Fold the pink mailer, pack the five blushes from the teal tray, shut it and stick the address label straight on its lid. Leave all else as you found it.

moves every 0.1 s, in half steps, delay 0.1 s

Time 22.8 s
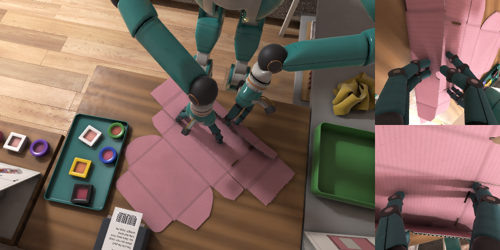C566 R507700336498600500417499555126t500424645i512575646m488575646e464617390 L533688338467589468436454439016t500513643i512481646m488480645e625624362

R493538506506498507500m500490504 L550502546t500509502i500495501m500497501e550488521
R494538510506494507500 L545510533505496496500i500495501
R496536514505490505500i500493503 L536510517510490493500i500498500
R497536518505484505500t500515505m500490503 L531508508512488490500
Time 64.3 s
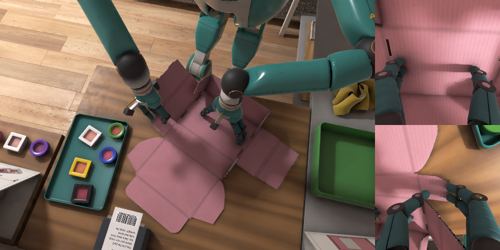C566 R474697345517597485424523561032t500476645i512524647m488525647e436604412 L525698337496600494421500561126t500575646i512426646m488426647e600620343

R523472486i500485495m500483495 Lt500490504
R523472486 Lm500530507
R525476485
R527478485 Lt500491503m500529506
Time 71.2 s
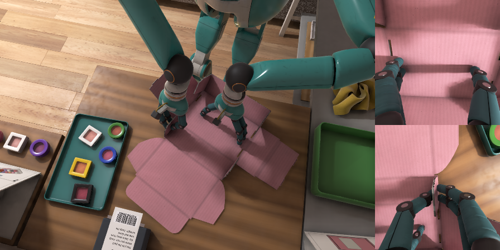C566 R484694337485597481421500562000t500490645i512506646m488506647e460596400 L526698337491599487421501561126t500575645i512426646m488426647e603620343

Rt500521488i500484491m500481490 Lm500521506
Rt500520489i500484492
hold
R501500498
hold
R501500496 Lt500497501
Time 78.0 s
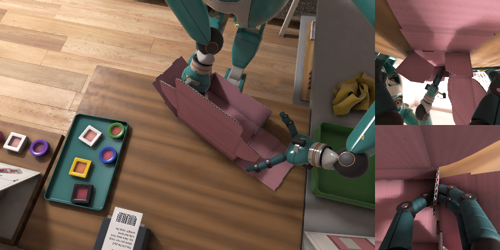C566 R497696353471589463422500562000t500491645i512507646m488504646e476584400 L554687320434560546440495420126t500601627i512398629m488399629e628623352

L490518511506500507500
L479534522509500510500
L473532523508502508500
L471518516505502503500
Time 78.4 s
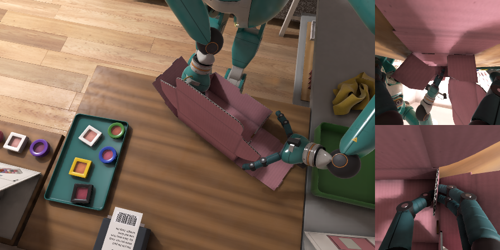C566 R497696353471589463422500562000t500491645i512507646m488504646e476584400 L551692324432555548440495420126t500602626i512398629m488398629e627626352

L474510504504506499500
L478504495505512495500
L482500494507514494500
L485500498507512494500
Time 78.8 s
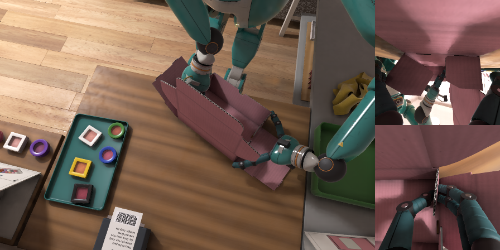C566 R497696353471589463422500562000t500491645i512507646m488504646e476584400 L546693324436554554435499424126t500602626i512398629m488398629e621630350

hold
L498500499501502498500
Lm500499499
L500502500
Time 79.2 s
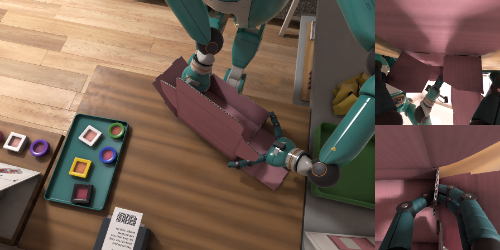C566 R497696353471589463422500562000t500491645i512507646m488504646e476584400 L545693324440554558432502427126t500602626i512398629m488398629e616631348

hold
hold
L500500502
Lm500498499
hold
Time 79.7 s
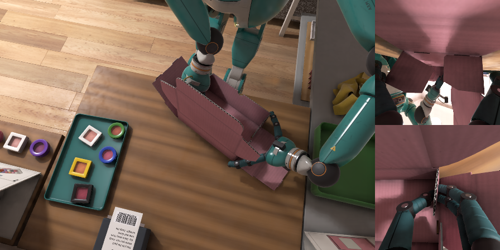C566 R497696353471589463422500562000t500491645i512507646m488504646e476584400 L545693325440554558432503427126t500602626i512398629m488398629e616631348

Lm500501500
L502500500m500502501
hold
L500500498t500492507i500509505m500509505
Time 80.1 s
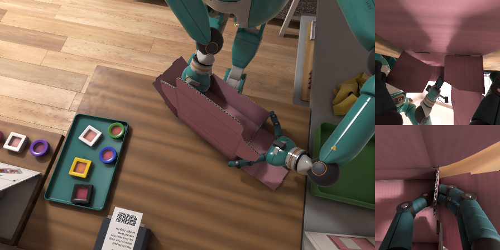C566 R497696353471589463422500562000t500491645i512507646m488504646e476584400 L545693325440554558432503427126t500602626i512398629m488399629e617631349

L499500494t500488510i500513508m500513508
L498500490t500488510i500513508m500499499
L496500491t500499500i500499499m500500501
L496502493t500496501i500500501m500504503
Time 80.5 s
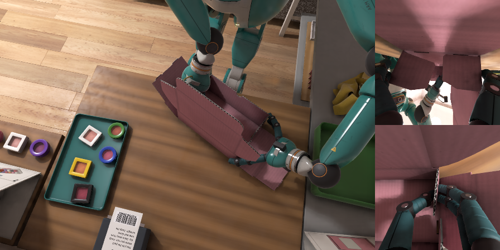C566 R497696353471589463422500562000t500491645i512507646m488504646e476584400 L545693324440554558432503427126t500591635i512410636m488404632e616631348

L499502494t500483508i500513506m500520510
Lt500476511i500519509m500523511
Lt500480509i500516507m500520509
Ri500485494m500481489 L500502502t500485506i500510504m500514506
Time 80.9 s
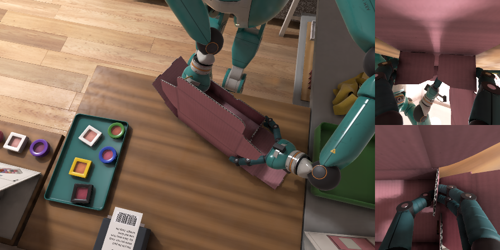C566 R497696353472589463422500562000t500491645i512507646m488504647e476584400 L544693323440554558432502427126t500578641i512422642m488416639e615631348

Lt500485507i500510505m500516508
Lt500492505i500504503m500511507
Lt500496503i500500501m500508505
Lt500499500i500497499m500506503
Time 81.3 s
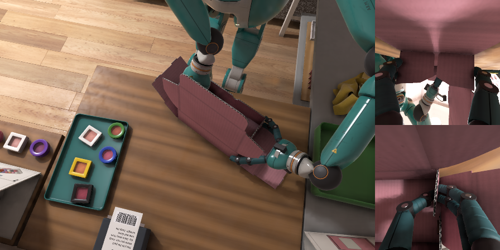C566 R497696353472589464422500562000t500491645i512507646m488504646e476585400 L545692323439555558432502427126t500578643i512425644m488416641e615631348

R500506500t500511495i500492498m500490495 Lt500501499i500496498m500504502
R500504500t500500501i500499500m500499500 L497504503t500502499i500496498m500503501
R500502502t500499500i500501500m500501500 Lt500502500i500496499
R500502502t500498500i500502500m500503500 Lt500501500i500497499m500503502
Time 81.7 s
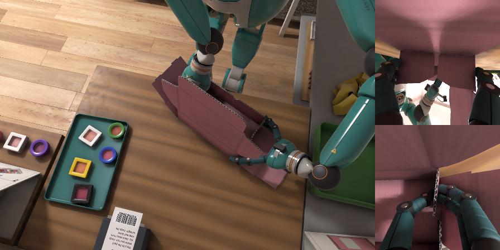C566 R497696353472589464421500562000t500490646i512508647m488505647e476584400 L545693323440554558432503427126t500581641i512421643m488415640e615631348

R500500502t500497499i500503499m500504499 Li500498499
R500498500t500492500i500508500m500512500 Lt500499500i500498499m500503502
R498496500t500488500i500513500m500515500
Rt500492500i500510500 Lt500499501
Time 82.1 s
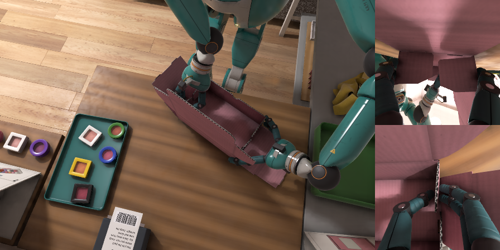C566 R497695353472589464421500562012t500484645i512513646m488513647e476584400 L544693323440554558432503427126t500584640i512418642m488413639e615631348

Rt500496500i500506500 Lm500504502
R500502500t500499500m500505500
hold
hold
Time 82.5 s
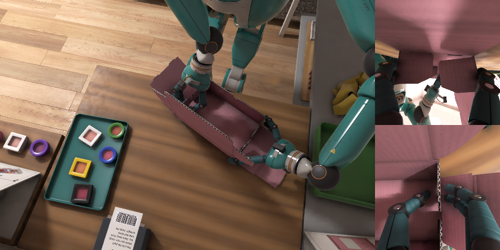C566 R497695353472589464421500562027t500478645i512521646m488521646e476584400 L544693323440554558432503427126t500586640i512417642m488413639e615631348

hold
R499502504
hold
Rm500502501
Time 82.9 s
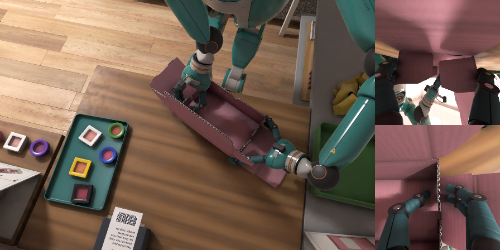C566 R497695354472589464421500562027t500477645i512521646m488522646e476584400 L544693323440554558432503427126t500586640i512417642m488413639e615631348

R500500500
hold
R503494503500502500500
R516458521501508496500e503462514
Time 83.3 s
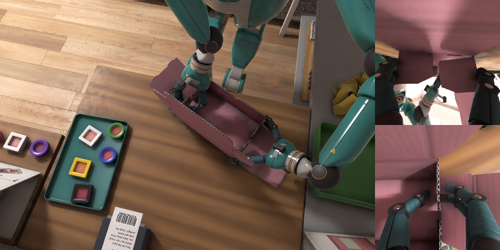C566 R497695354472589464421500562028t500477645i512521646m488523647e475584400 L544693323440554558432503427126t500586640i512417642m488413639e615631348

R528416538503514489500m500499500e489428530
R526392547508520473500e447416544
R517400549511524460500e413430555
R505434530507516469500
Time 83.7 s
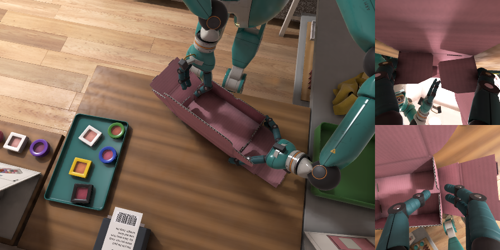C566 R502678362481594470430509571028t500477645i512521646m488523647e471572406 L545693323440554558432503427126t500586640i512417642m488412639e614631348

hold
hold
R501500498502500500500
hold
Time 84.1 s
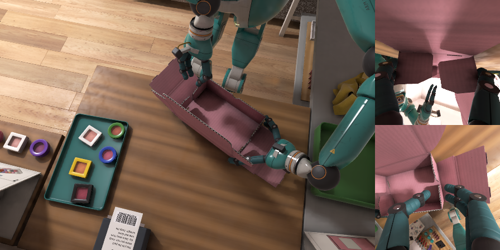C566 R503672364489596473434513574027t500477645i512521646m488523647e463566411 L544693323440554558432503427126t500586640i512417642m488412639e614631348

hold
R468494527494522477500t500495500i500505500m500504499 Lt500496502
R436488555491546455500t500493500i500507500m500505499 Lt500493503i500502501m500506503
R422488567492554442500m500505500 L499500502i500503501
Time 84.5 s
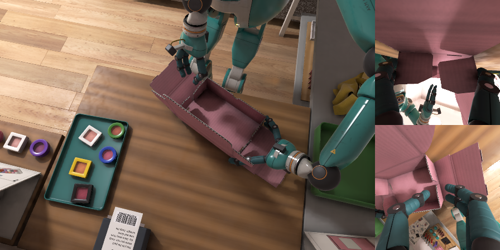C566 R499671368496596471445522581032t500475645i512524646m488524646e458566413 L545693323440554558432503427126t500585640i512417642m488412639e614631348

R425496562494554442500 L499500504t500493504i500504502m500507504
R428506549498556443500e366544606 Lt500492504i500504502m500509505
R432516540500556444500e383560608 Lt500491504i500504502m500510505
R434526531504554443500e401570606 L502500500t500493503
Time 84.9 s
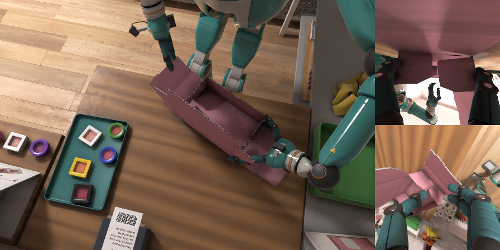C566 R483671380524590463495539592040t500471645i512528646m488528647e427570434 L544693323440554558432503427126t500582642i512422643m488412639e615631348

R434536525505552445500e425568593 Lt500496502i500501500
R446554516504544450500e444578572 Lt500498501i500499499m500508504e500502500
R465570509501534456500 L502500501t500498501m500507504
R482580502499524465500 Lt500499501i500497499
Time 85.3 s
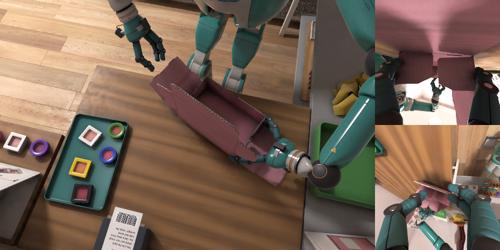C566 R472680385542578454541529587040t500471645i512528646m488528647e410585454 L545693323440554558432502427126t500581642i512423644m488413639e615631348

R494580501498514474500 Lt500498501m500506503
R500550500497506486500 Lt500498501
Li500499500m500505503
R500500500 Lt500498501
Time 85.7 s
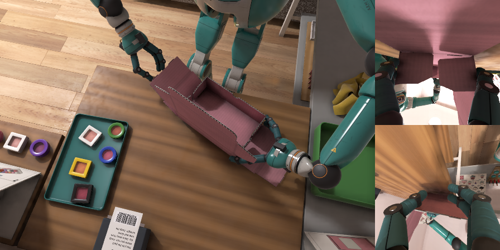C566 R471694385550570449553522582040t500471645i512528646m488528647e404605459 L545693324440554558432503427126t500583641i512420643m488414640e616631348

Li500499499m500505502
Li500499499m500505502
R501500498
R517506487500500498500 Lt500493504i500503502m500507504
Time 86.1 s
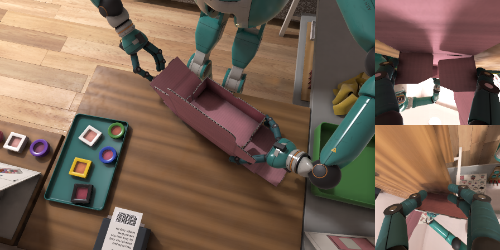C566 R471693385549570449553522582040t500471645i512528646m488528647e404605460 L545693324440554558432503427126t500584641i512419642m488413639e616631348

R537510474498500499500 Lt500486506i500509504m500511506
R542496471e504534476 Lt500479508i500515506m500517508
R536476472496498501500 Lt500483506i500511504
R530460474493492506500 Lt500487505i500507503m500518508
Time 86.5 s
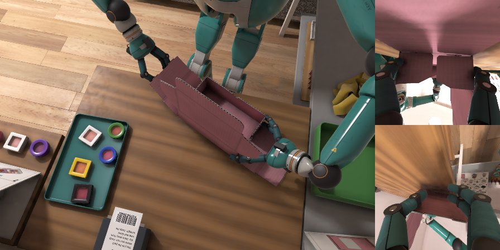C566 R478693380550569448553523582040t500471645i512528646m488528647e405612456 L545692324440554558432502427126t500576644i512428646m488415640e616631348

R527458477491486513500 Lt500494502i500502501m500513506
R523460476482476527500 Lt500497501i500500501m500511505
R519470477477468539500e517466461 Lt500499501i500498500m500509505
R515476478476462545500e523456453 Lt500500501i500497499m500508504
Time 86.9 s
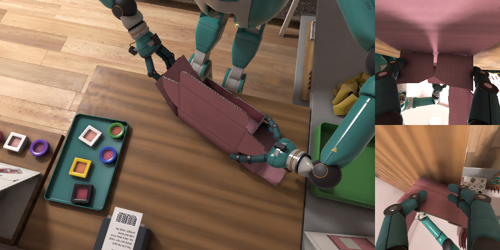C566 R483685375547571448537538585040t500471645i512528646m488528647e407607450 L545693324440554558432502427126t500577644i512428647m488415641e616631348

R515482478479462549500e528452448 Lt500499501i500497499
R514486480481462548500 Lt500497501i500496498
R513486478484462550500 Lt500497501i500496498m500508504
R513486476486462551500
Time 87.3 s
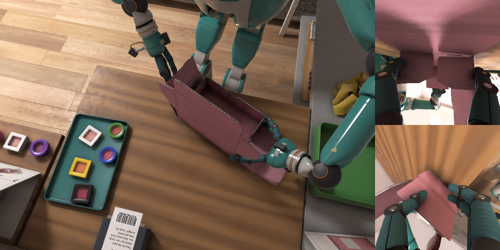C566 R486681370536578448495557582040t500471645i512528646m488528647e413598440 L545693324440554558432503427126t500581643i512424646m488415641e616631348

R516486473488462550500t500501500e560438437 Lm500507503
R518486473490462550500
R516486473492464549500t500500501
R510492483496478534500 Li500499500
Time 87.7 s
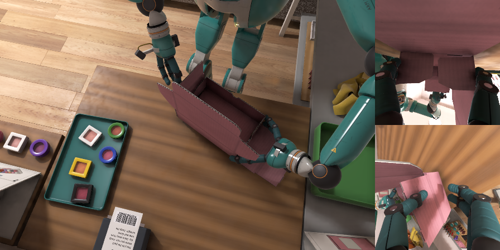C566 R488678365520584449452554569039t500472645i512528646m488528647e424585427 L545693324440554558432503427126t500582642i512422644m488415640e615631348

R505496495
Lt500495502i500501500m500508504
Rt500499500
hold
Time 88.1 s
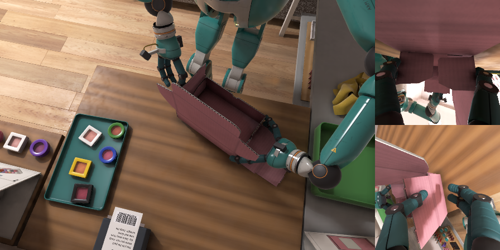C566 R489677363514585449442549565039t500472646i512528646m488528647e431581423 L545693324440554558432503427126t500582642i512422644m488415640e615631348

Rt500498500 Lt500493504i500502501m500509505
Lt500490505i500504502m500511506
Li500505502
Lt500492503i500502501m500511505
Lt500495502i500499500m500510505
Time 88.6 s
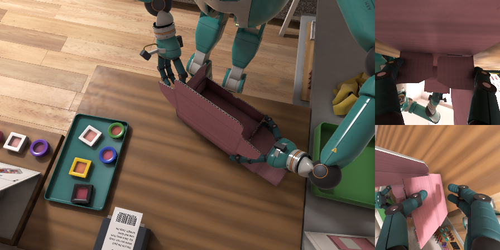C566 R489677363514585449442549565040t500471646i512528646m488528647e431581423 L545693323440554558432503427126t500579643i512426646m488414641e616631348

R501500498500498502500 Lt500497501m500508503
R507498488499490513500 Lt500499501i500500499m500503502
R514496476499480527500 Lt500500501i500501500m500499500
R521498470498478533500t500499499e572466459 Lt500499500
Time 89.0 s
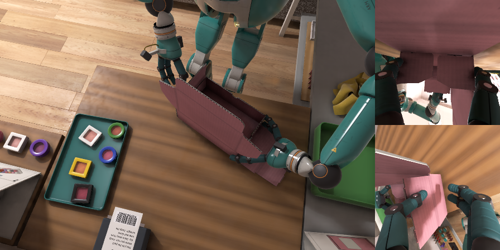C566 R490677362513585450439547563040t500471646i512528646m488528647e433580421 L545693324440554558432503427126t500580643i512426646m488414641e616631348

R526502471500482531500e578476458
R527510475501486527500t500497500e573486461 L499500502t500498501
R526518479502492524500 Lm500502501
R524522482501496518500t500496501
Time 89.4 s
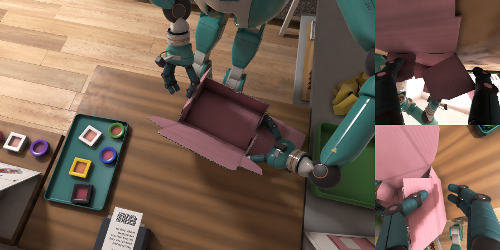C566 R494677356500587450421531553038t500473644i512528646m488528647e448574413 L545693324440554558432503427126t500580643i512426646m488413640e616631348

R521528484500500515500t500495502
R515534488497504513500 Lt500498501
R513538493495506514500
R510538498496506516500t500495501
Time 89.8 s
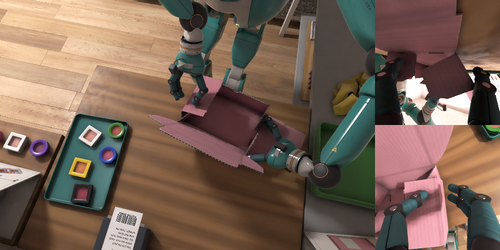C566 R498682353490586449418522553039t500472645i512528646m488528647e459578407 L545693324439554558432503427126t500580643i512426646m488414641e616631348

R506538500499508519500t500496501
R504534501504514524500t500498501e568522477
R505530503509516527500t500500501 Lt500499500m500501501
R503520503509512518500t500501501
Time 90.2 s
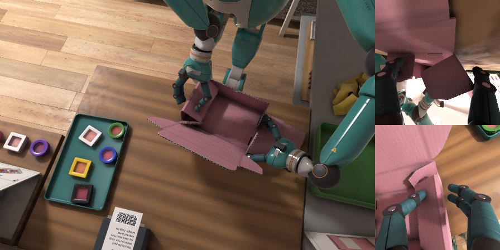C566 R499689352476583449419511557044t500467646i512528646m488528647e469583401 L545693324440554558432503427126t500579644i512426646m488414641e616631348

Rt500502500
Rt500503500 Lm500501500
R499504502t500503499
Rt500503499
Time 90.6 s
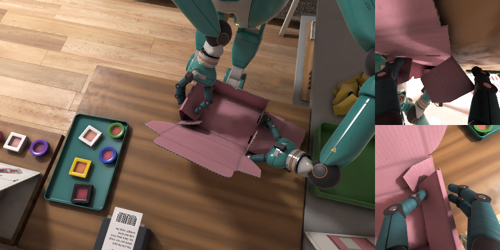C566 R500691352467582453421503562043t500468646i512528646m488528647e476585400 L545693324440554558432503427126t500578644i512426646m488415642e616631348

Rt500503499
Lt500501499
R498502500t500502500
hold
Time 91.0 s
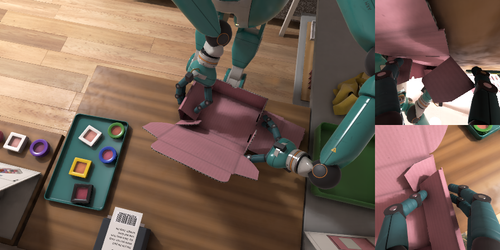C566 R500691353467582453421503562040t500471645i512528646m488528647e476586400 L545693324440554558432503427126t500578644i512426646m488416642e616631348

L500498500t500501500
hold
hold
hold
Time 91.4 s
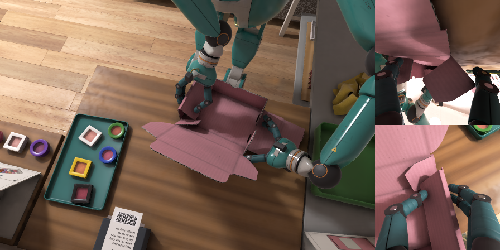C566 R500691353467582454421503562040t500471645i512528646m488528647e476586400 L545692324440554558432503427126t500579643i512426646m488416642e616631348

L508496492t500506495i500494497m500494496
L519492485t500518486i500481488m500489491
L527490491500494500500t500525479i500473483m500482487
L528494503498488500500t500522479i500478486
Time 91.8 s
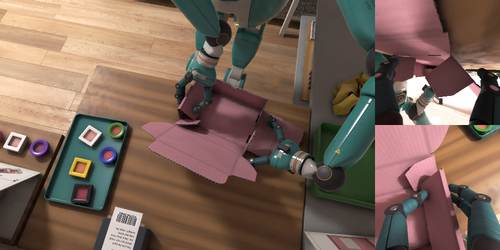C566 R500691353467582454421503562040t500472645i512528646m488528647e476586400 L547691322439554558432503427126t500591635i512415640m488408636e616631348

L525500518499480502500t500514485m500492494
Rt500500501 L522502531499474502500t500506495
L522504538498472500500t500503498e575464535
L519502534496474501500t500502499
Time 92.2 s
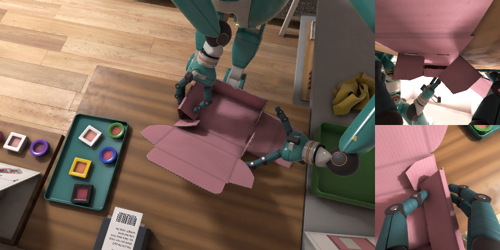C566 R500691353467582454421503562040t500471646i512528646m488528647e476586400 L553691326430554547445501417126t500601626i512398629m488397628e628627353

Rt500500499 L512502522498484500500
L504500507
Lt500501499
hold
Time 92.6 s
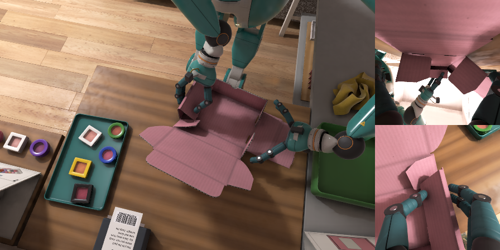C566 R500691353467582454421503562040t500471645i512528646m488528647e476586400 L554692330426555539453500412126t500601626i512398629m488397628e637621358

hold
L514464488483508488500t500496503i500505503m500505503
L523428478466518473500t500488511i500513509m500514509
L514424476456532472500t500489510i500513508m500513508
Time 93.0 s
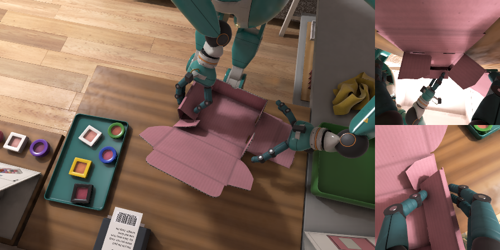C566 R500691353466582454421503562040t500471645i512528646m488529647e476586400 L556687328431562537450496414126t500599628i512401631m488401631e638619358

L499446480454544474500t500489509i500512508m500512508
L487458481455550478500t500487509i500509506m500511507
Rt500501501 L481462482456554480500t500488508i500513508m500512508
Rm500499500 L477468483456558482500t500488507i500513507m500512507
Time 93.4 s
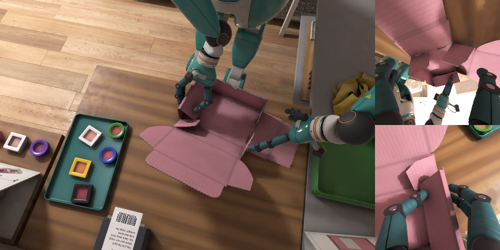C566 R500691353467582454421503562041t500471645i512528646m488529647e476586400 L557676324455584530423481439126t500584641i512415640m488416641e636607357

L473472484459560484500t500489504i500513505m500512505
L471480485463560483500t500491501i500511502m500512502e454488474
L467488486467562484500t500494500i500511501m500511501
L463498485473566482500i500512500m500512500
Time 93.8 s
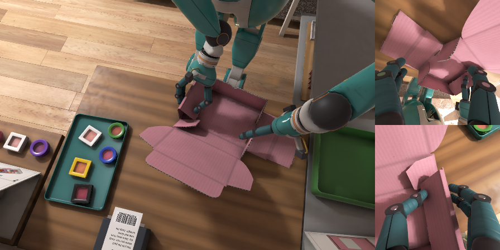C566 R500691353467582454421503562040t500471646i512528646m488529647e476586400 L552671320478596517403481484121t500570646i512432647m488432647e628605352

Rm500498499 L459508486479568481500t500497500i500512500m500512500
Rt500500499 L455514487484568479500t500491500i500512500m500511500
L458518488489564480500t500490500i500512500m500512500
L474514494493542487500t500490500i500512500m500512500
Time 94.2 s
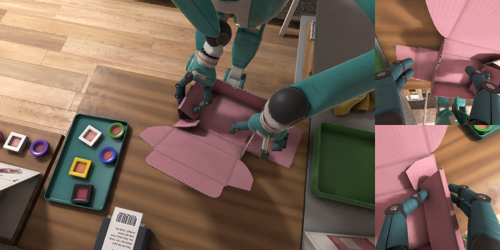C566 R500691353467582454421503562040t500471646i512528646m488528646e476586400 L543673317499600509407496535100t500563646i512447647m488446647e613606345

Rt500501500 Lt500492500i500512500m500512500
Rm500499500 L500500500t500492500i500512500m500512500
Rt500502500i500499500m500498500 Lt500491500i500512500m500512500
Rt500505499i500496500m500496500 L500500500t500490500i500512500m500512500
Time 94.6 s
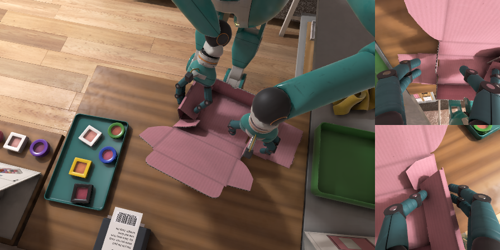C566 R500691353467582454421503562040t500471645i512528646m488528646e476586400 L541674317503600506412500547074t500552646i512461647m488461647e607608344

Rm500496499 Lt500490500i500505500m500505500
Rm500496499 Lt500490500i500505500m500505500
Rt500503500m500497500 Lt500489500m500504500
Rt500502500i500500499 Lm500503500
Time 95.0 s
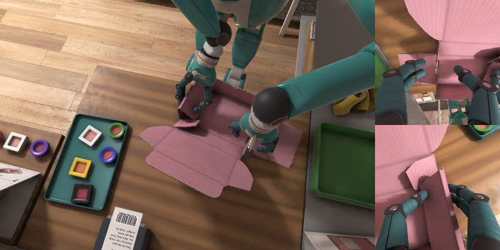C566 R500691353467582454421503562038t500472645i512525646m488528646e476586400 L541674317503600506412500547054t500540646i512470647m488469647e607608344

Lt500503502i500493502m500493502
Rm500497499 Lt500521504i500479504m500479504
Lt500533501i500463501m500463501
Lt500531497i500464497m500464497
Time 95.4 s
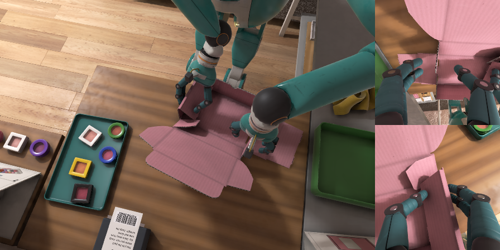C566 R500691353467582454421503562038t500471645i512526646m488528647e476586400 L541674317503600506412500547075t500549649i512457650m488457650e607608344

Lt500519496
Lt500509498i500489497m500489497
Lt500504499
hold
